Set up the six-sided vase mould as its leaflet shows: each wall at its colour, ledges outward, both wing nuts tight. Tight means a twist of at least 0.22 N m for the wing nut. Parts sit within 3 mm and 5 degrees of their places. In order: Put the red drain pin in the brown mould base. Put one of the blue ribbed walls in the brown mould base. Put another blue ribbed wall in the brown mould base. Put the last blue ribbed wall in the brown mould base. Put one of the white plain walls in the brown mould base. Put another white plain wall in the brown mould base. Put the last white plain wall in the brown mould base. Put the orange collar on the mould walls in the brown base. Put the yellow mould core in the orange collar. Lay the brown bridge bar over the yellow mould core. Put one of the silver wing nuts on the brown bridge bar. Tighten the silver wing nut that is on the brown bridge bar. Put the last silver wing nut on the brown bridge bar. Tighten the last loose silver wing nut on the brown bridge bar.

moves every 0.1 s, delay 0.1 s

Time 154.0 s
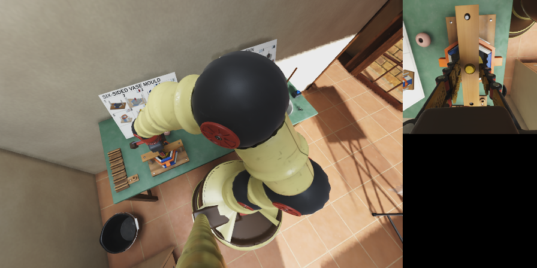C565 R450684314498600505542505409038e512535280

R501504499
R501504499
R501504499
R501503500
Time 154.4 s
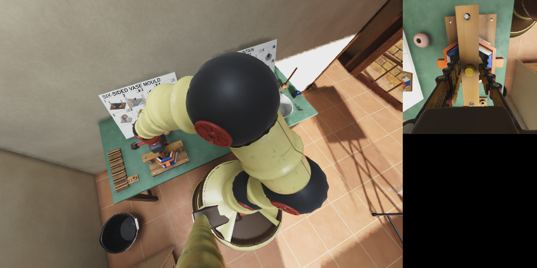C565 R450687314498600505542505409038e511536281

hold
R502501499
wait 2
R501498499
hold
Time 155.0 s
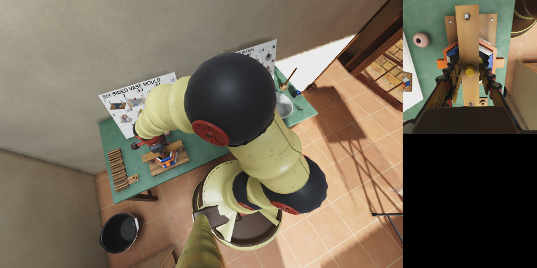C565 R450687315498600505542505409038e510537281

hold
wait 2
R501499500500500500518
hold
hold
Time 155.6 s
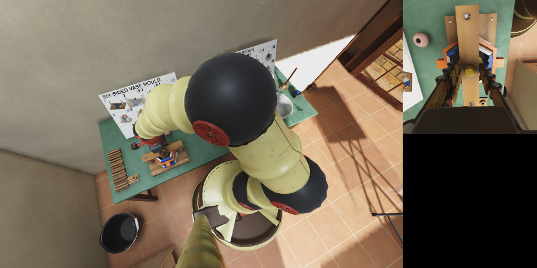C565 R450687315498600505542505409038e510537281

hold
hold
R502498499
hold
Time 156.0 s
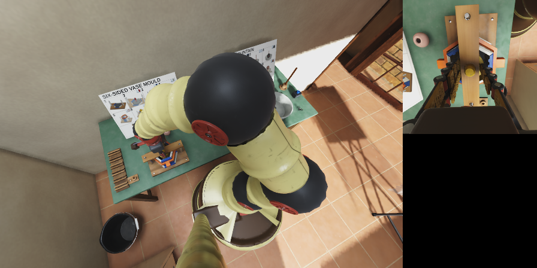C565 R450687315498600505542505409050e510537281

hold
hold
hold
R502486500
R506473501500499501476
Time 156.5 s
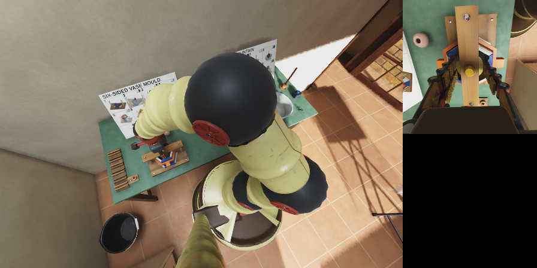C565 R450687315498600505542505409056e511536281

R521466507500496501500
R540471513500492500500
R553482520500491499500
R557491522500490499500
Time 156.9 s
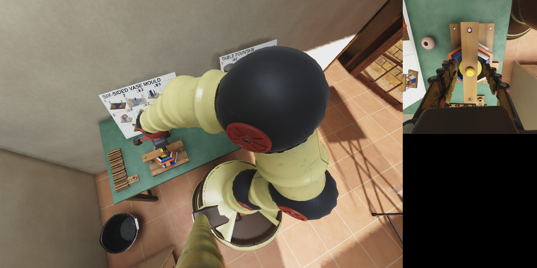C565 R460676318496600504548505413054e525531276

R558498523500490499500
R558499523501489499500
R559499523501488498500
R560498522501487498500
